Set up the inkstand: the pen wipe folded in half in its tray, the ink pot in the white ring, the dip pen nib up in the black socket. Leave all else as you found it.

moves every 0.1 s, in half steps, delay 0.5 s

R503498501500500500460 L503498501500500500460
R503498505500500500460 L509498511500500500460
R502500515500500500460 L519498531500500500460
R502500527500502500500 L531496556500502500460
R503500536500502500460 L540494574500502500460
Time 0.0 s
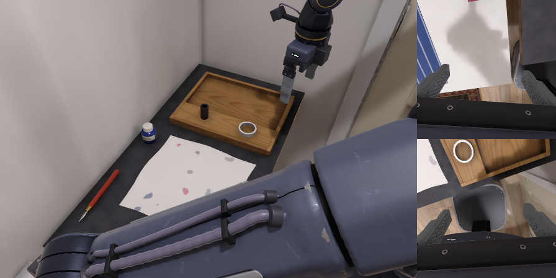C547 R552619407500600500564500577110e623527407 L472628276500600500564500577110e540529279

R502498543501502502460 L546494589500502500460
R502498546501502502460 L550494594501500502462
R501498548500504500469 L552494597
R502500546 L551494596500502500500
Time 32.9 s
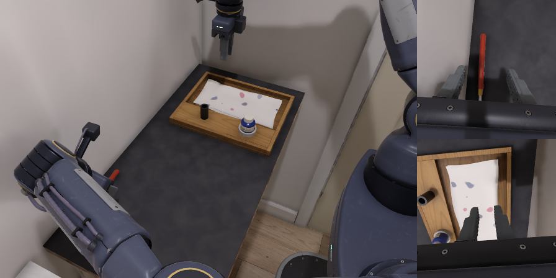C547 R513630458500600500542500591022e579546422 L441649360504587550589519459062e494592276

L500552500500496500500e496536501
L500540498
L500526498
L500512498
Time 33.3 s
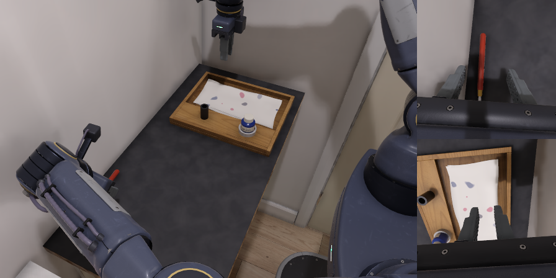C547 R513630458500600500542500591022e579546422 L440652360504587550590519460062e494592276

hold
hold
L502502500500500502460
L502502500500500502460
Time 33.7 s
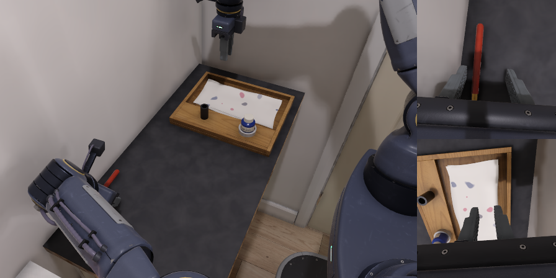C547 R513630458500600500542500591022e579546422 L440661360503587550591519462058e493598276

L502502500500500500460
L502500500500500500460
L504502499500500500470
hold
hold
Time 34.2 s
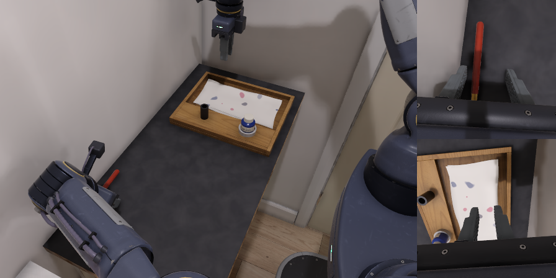C547 R513630458500600500542500591022e579546422 L440662360503587550591519462058e493599276

hold
hold
hold
L504502499
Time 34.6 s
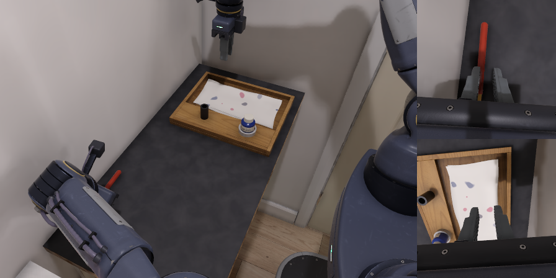C547 R513630458500600500542500591022e579546422 L440661360502586550590520462018e493599276

L504496499498500498540
L508490498496500493540
L512482497493500485540
L515484494492500481540
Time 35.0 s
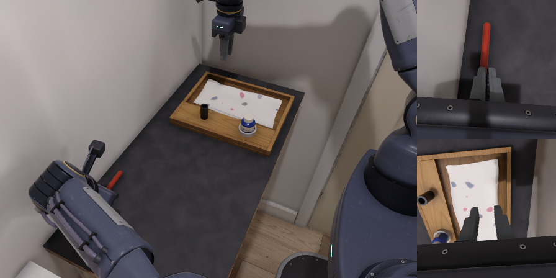C547 R513630458500600500542500591022e579546422 L440661360502586551591520462003e493599275

L519488496492500481540
L517496494494498483540
L516494496495500487534
hold
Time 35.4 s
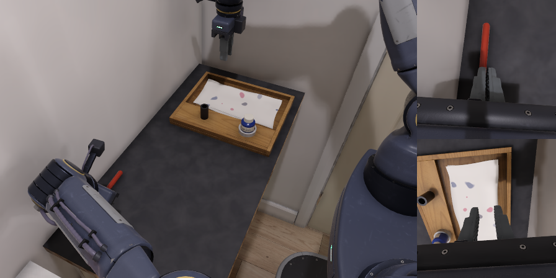C547 R513630458500600500542500591022e579547422 L440661360504587549591517462002e493598276

hold
hold
hold
hold
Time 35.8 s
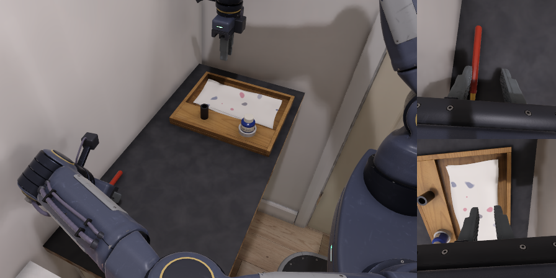C547 R513630458500600500542500591022e579546422 L443659360515588545592503462042e493598282

hold
L502508498
L502516498
L500522498
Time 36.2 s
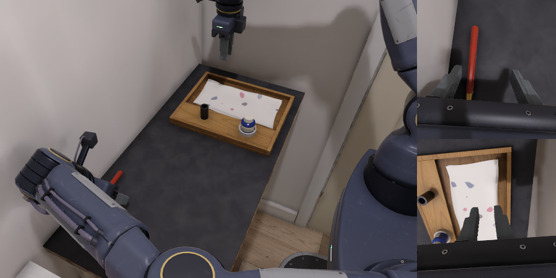C547 R513630458500600500542500591022e579546422 L444658359518588543592500462073e493598283

L500520498
L502516498
L502508498
hold
L502500500
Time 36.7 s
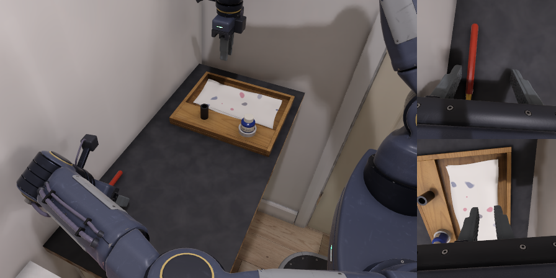C547 R513630458500600500542500591022e579546422 L444661359518588543592500462073e493599283

L502500500500500500460
L502500500500500500460
L502498498500500500460
L502498498500500500460
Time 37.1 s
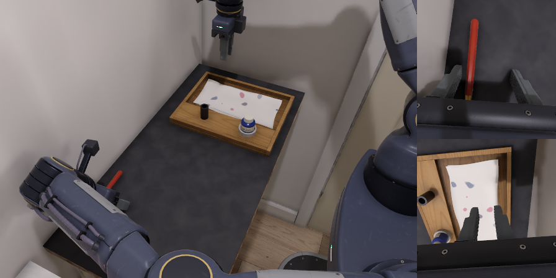C547 R513630458500600500542500591022e579546422 L444664359518588543592500462073e493601283

L502498498500500500460
L502498500500500500464
hold
hold
hold
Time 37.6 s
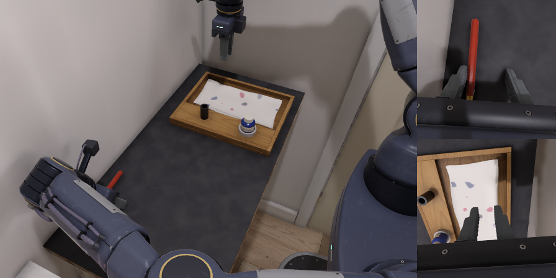C547 R513630458500600500542500591022e579546422 L444664359518588543592500462049e493601283

hold
hold
hold
hold
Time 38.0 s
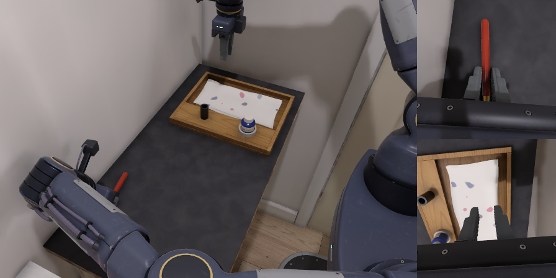C547 R513630458500600500542500591022e579546422 L444664359518588543592500462011e493601284

hold
L502502498
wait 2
L509492494
L517482492500502502500
L526466488496506509500
L533452484492514518500
L544438484486522530500e513428460
L553432490483528535500
L558432509480530539500
L558438530481530541500
